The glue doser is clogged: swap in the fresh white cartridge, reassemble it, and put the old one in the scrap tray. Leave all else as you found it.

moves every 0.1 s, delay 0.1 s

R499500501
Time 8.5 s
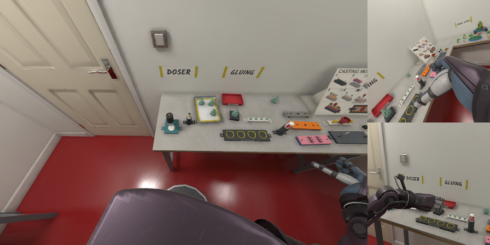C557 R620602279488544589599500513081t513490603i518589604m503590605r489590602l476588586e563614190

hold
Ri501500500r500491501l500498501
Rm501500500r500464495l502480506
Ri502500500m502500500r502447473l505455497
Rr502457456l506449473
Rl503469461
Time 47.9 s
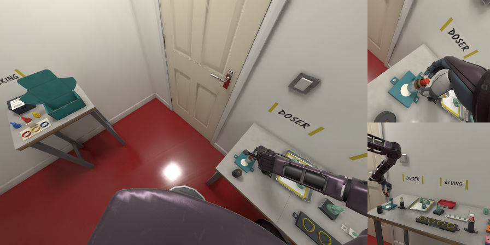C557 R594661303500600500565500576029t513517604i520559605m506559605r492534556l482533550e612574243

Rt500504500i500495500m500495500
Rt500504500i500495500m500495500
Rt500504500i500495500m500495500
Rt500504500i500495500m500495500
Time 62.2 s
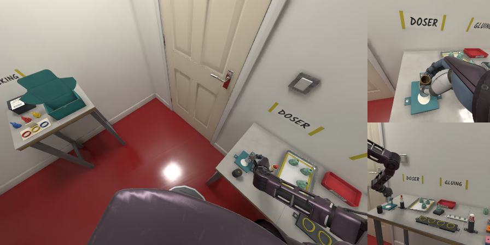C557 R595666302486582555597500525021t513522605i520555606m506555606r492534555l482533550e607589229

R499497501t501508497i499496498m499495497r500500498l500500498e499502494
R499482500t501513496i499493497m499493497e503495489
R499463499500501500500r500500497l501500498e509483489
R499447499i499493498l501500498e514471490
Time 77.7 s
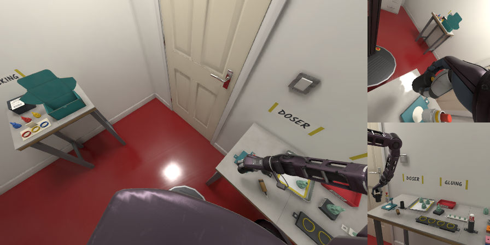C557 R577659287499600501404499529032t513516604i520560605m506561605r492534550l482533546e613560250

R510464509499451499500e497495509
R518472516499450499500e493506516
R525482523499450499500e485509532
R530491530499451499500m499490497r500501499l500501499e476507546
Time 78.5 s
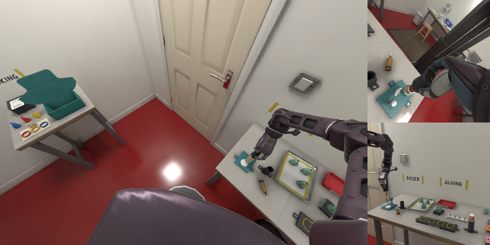C557 R594647302500600499455499411032t512516604i520560605m505561605r492535548l482534543e601560273

R499523500500488499500
R499522499
R499516500
R498507500501500500500
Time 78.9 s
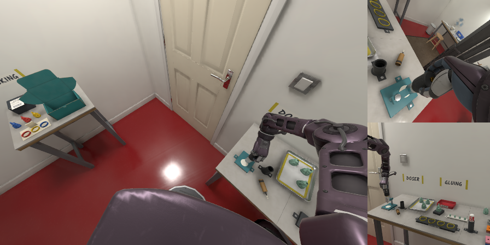C557 R595657303500600499470499405032t512516604i520560605m505561605r492536547l482535543e594567279

hold
hold
hold
R500500499500500501500
R501501499501500502500
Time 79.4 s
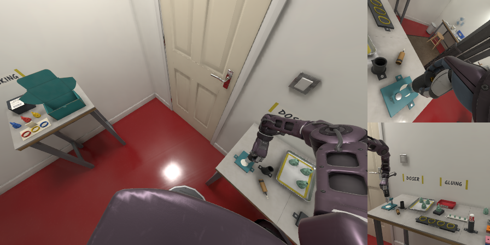C557 R595658303500600500470500405032t512516604i520560605m505561605r492536547l482535543e593569279

R500503499501501502500
R499505499
R498504499500503500500
R498502500500506500500
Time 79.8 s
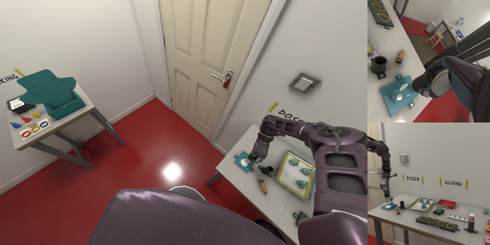C557 R595660303497600501469500405032t512516604i520560605m505561605r492536547l482535543e593571279

R499501500500514500500
R499501499500524500500
R499501499501537500500
R498501499501548500500
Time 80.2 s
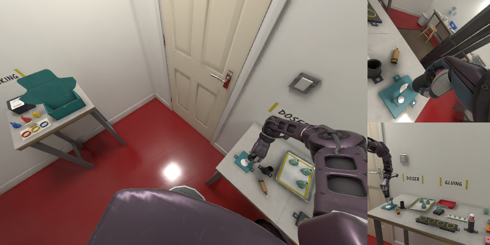C557 R595660303498600501450500413032t512516604i520560605m505561605r492536547l482535543e594572277

R498501499500554500500
R498501500500555500500
R498501500500556500500e525491464
R498501500500555500500
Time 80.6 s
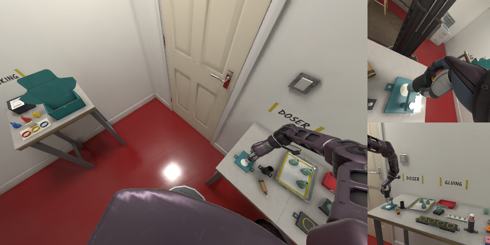C557 R595660303499600503405500470032t512516604i520560605m505562605r492536547l482535543e603572266

R499501500500555500500
R499501500501555500500t503520495
R499501500501556500500
R499501501500556500500
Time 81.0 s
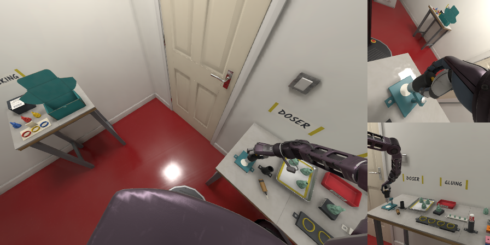C557 R594661303502600502412500548032t512516604i520560605m505562605r492536547l482535543e612567250

R499501501500556500500
R499501501501555500500e502499492
R499501501501555500500e500512488
R499501500499555500500
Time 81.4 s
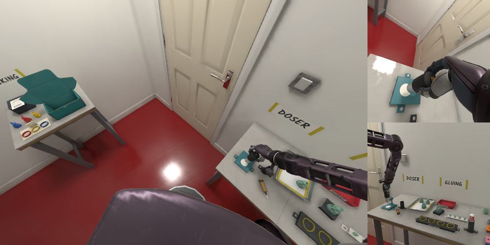C557 R594661303503600501476499597032t513516604i520560605m505561605r492536547l482535543e614564244

R500501500499555500500
R499501500500555500500
R499501500500556500500e488519523
R500501500500555500500e485516531
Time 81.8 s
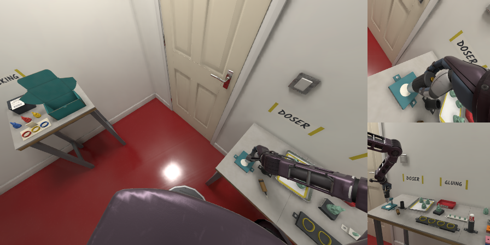C557 R594661303502600499553500585032t513516604i520560605m505561605r492536547l482535543e612572245

R499501500499555500500e483511535
R498502499499555500500e479497548
R499502499499555499500e476484554
R500501499499555499500e475485547
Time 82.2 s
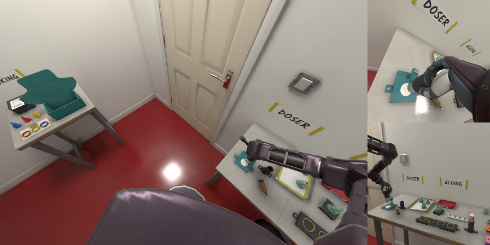C557 R595661303500600497598501519032t513516604i520560606m505562605r492536547l482535543e605574261

R500501499500555499500e478491534
R500501499500552500500e482497524
R499500499500532500500
R499500500500513500500
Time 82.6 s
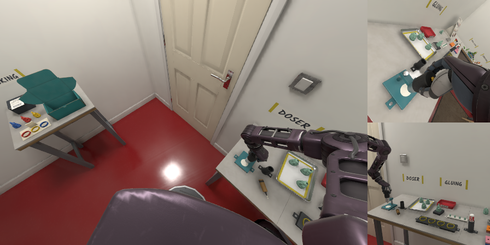C557 R595661303499600498583500444032t513516604i520560605m505561605r492536547l482535543e597570275

hold
hold
R498500499501499499500t502515497i499492498m500493498e499497502
R497499498502497498500t501505499i499497499m500497499e499494503
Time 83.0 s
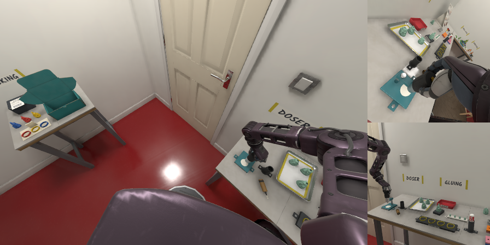C557 R595661303498600498576500435032t512516604i520560605m505561605r492536547l482535543e596570277

R498499499502491499500t500499500i500501500m500501500
R498499499501482500500t499497500i500503500m500503500
R498499499500466500500t499495500i500505500m500505500
R499499499500452500500t499495500i500507500m500506500r500498502l500500501
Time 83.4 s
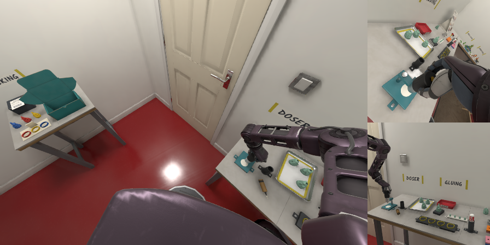C557 R595661303500600500584500446036t513514604i520563605m505563605r492536547l482535543e596568277

R499500499500446500500t500498500i500504500m500503500r500498505l501499504e519499477
R498500499500445500500r500499504l500499503e526508461
R499500499501445500500e528510451
R499499500501445500500r500500502l500500501e526509445
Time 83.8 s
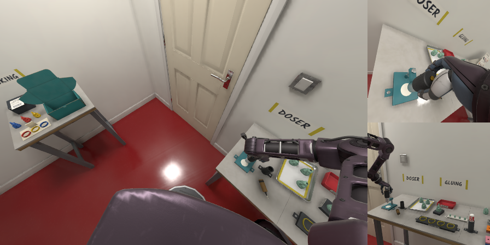C557 R595661303500600499598501519045t513510604i520568605m505568605r492534551l482534546e604567267

R499499500501444500500l500500501e522506444
R500499500501444500500l500500501e517499452
R501499500501445500500r500500502l500500501e512493464
R501499500500445500500r500500503l501499503
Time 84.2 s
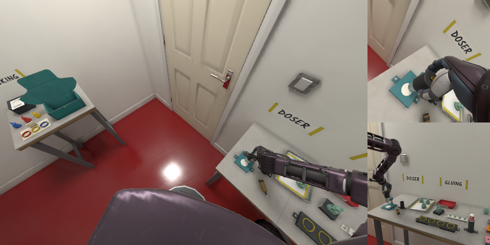C557 R594661303500600499552501585045t513510604i520568605m505568605r492534553l481534547e612569247

R501499500500445500500
R500499501501445501500l500500501
R500499501500445501500l500500501
R500499501500445500500e495501519
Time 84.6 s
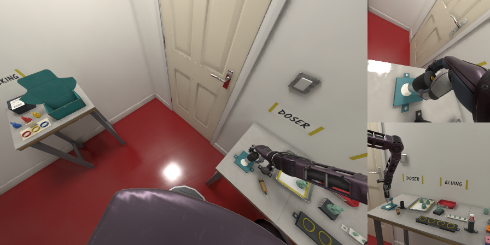C557 R594661303500600500473500596045t513510604i520568605m505568605r492534556l482533550e614564243

R500499501500446500500
R500500499499446500500
R499499500499444500500e483515531
R498500500499445500500
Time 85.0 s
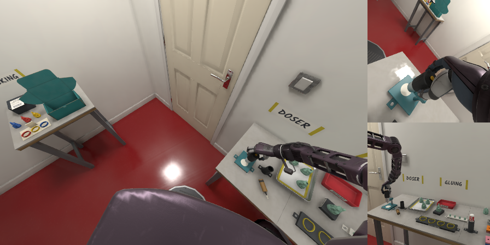C557 R595661303501600501411500545045t513510604i520568605m505568605r492534556l482533550e611566253

R498500500499445500500
R497499500499446500500
R497499500499445500500
R498499500500445500500
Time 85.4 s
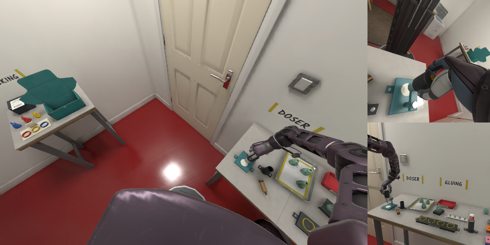C557 R595661303500600500406500465045t513510604i520568605m505568605r492534556l482533550e601573268

R498499500500444500500
R498500500500448500500
R497499500500467500500
hold
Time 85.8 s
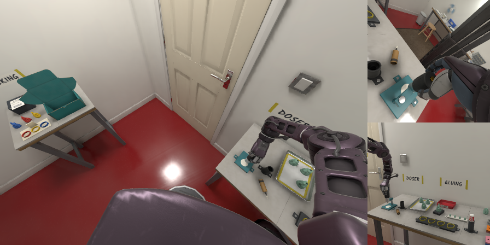C557 R595661303500600500460500408045t513510604i520568605m505568605r492534556l482533550e593573278

R499500499
R499500500500500499500
hold
hold
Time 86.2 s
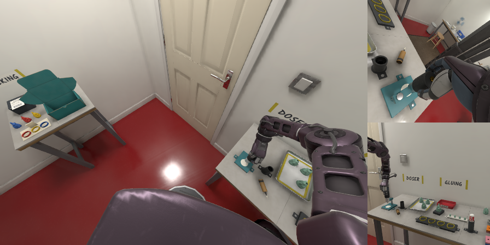C557 R595661303500600500471500404045t513510604i520568605m505568605r492534556l482533550e592572279

hold
hold
R499499499500501500500t500505500i500495500m500495500
R499499499500502500500
R499500499500503500500t500505500i500495500m500495500
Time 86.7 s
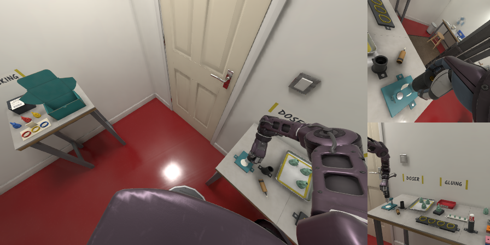C557 R595661303500600500470500405043t513511604i520567606m505567605r492534556l482533550e592572279

R499500499500504500500t500504500i500494500m500495500
R499499499500511500500t500499500i499499500m501500500
R499499499500521500500t501508499i499496499m500497499r500500499l500500499
R499500500500536500500t502516497i499493498m500493498r500500497l501500498
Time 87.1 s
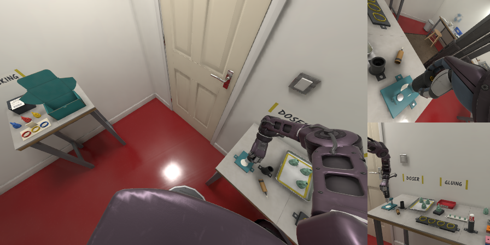C557 R595661303500600500462500408036t512514604i521563606m505563605r492534556l482533550e593573278

R499500500500548500500t503522495i499490498m499490497
R499500499501553500500t503520495l501500498
R499500499501554500500t503521495i498488498m500489497r500500498l500500498e526493469
R499500499500555500500r500500498l500500498
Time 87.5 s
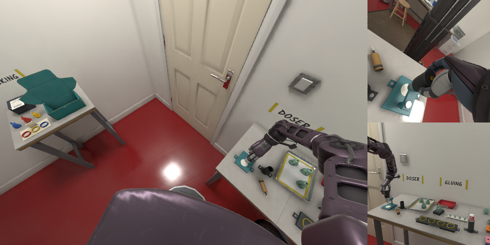C557 R595661303500600500414500450033t512517604i520562605m505562605r492534553l483533548e599574270

R498499499500555500500r500500498l500500498
R499500499500555500500r500500498l500500498
R499500499501555500500
R499500499501555499500r500500498l500501498
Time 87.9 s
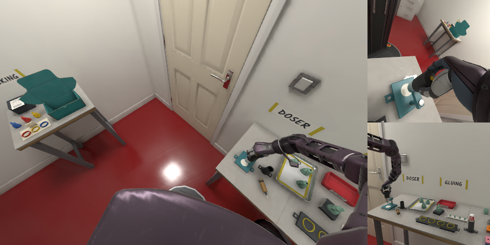C557 R595661303500600499404500528032t512517604i520562605m505562605r492534551l482533546e609569255

R498500499500554499500
R498500500500555500500
R498500500501555500500r499501498l500501499
R498499501501555500500e501504492
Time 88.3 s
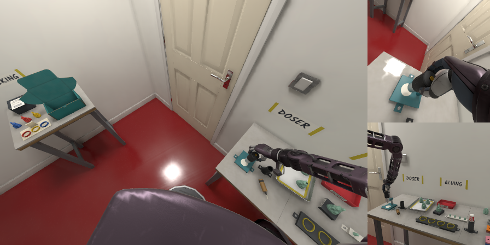C557 R595661303500600499455501589032t512516604i520562606m505561605r492534549l482534544e614564245

R498500500500555500500e499519487
R499500499499554499500
R499500499500554499500
R498500500500554499500m499491497r500501499
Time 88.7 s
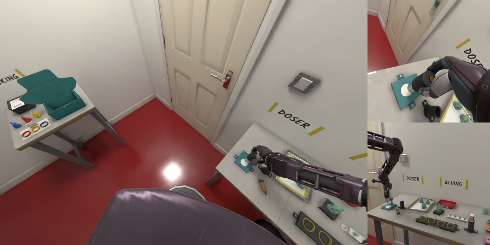C557 R595661303500600500536501593032t513516605i520561606m505561605r491535547l482535543e613569243

R498500500500555499500e486516529
R498500500500554500500e484511534
R497501500499553500500e481497546
R498501500499554499500e476484557
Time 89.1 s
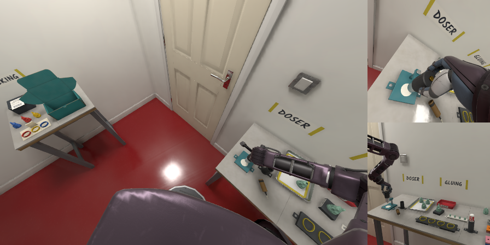C557 R595661303499600500592501539032t513516605i520561606m505561605r491536547l482535543e608576253

R499500500499555499500e475482552
R499499500500555499500e477489538
R499500500500551499500e480494527
R499500500500533500500
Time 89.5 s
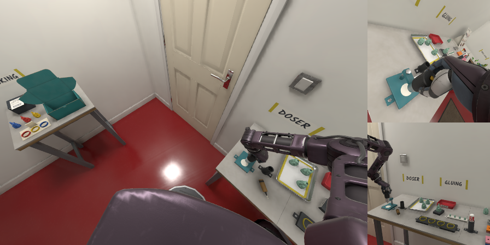C557 R595661302500600500592500460032t513517605i520562606m505561605r491536547l482535543e599570273

hold
Rt502518496i500490498m500492498
Rt501515496i500492498m500494498r500501500
Rt501511498i500494499m500495499
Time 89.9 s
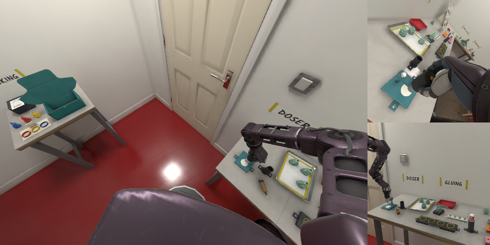C557 R595662303500600500576500435032t513516605i520562606m504561605r491536547l482535543e596570277

Rt500504500i499498500m500498500r500500499
R499499500500498500500t500499500i499501500m500501500r500499500
R499499500500491500500t500497500i499503500m500503500e500495502
R499500500500481500500t500496500i500505500m500505500
R499500500500466500500t500495500i500505500m500506500r500499503l500500501
